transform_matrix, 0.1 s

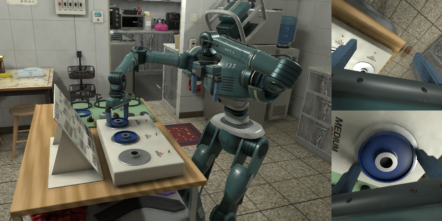R 504 -268 86, -1 0 -100, 94 35 -1, 110. L 332 118 296, 0 0 -100, 0 100 0, 110. Base. Camera 1145 882 632, -59 -73 -35, -79 62 4
right matrix: -0.347 0.938 -0.013 0.504 0.938 0.347 0.005 -0.268 0.009 -0.011 -1.000 0.086; gripper: 0.110
left matrix: -1.000 0.000 0.000 0.332 0.000 1.000 -0.002 0.118 0.000 -0.002 -1.000 0.296; gripper: 0.110
base: 0.000 0.000 0.000

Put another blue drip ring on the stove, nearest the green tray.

right matrix: -0.314 0.949 -0.014 0.503 0.949 0.314 0.014 -0.272 0.018 -0.009 -1.000 0.100
left matrix: -1.000 0.000 0.000 0.332 0.000 1.000 -0.002 0.118 0.000 -0.002 -1.000 0.297
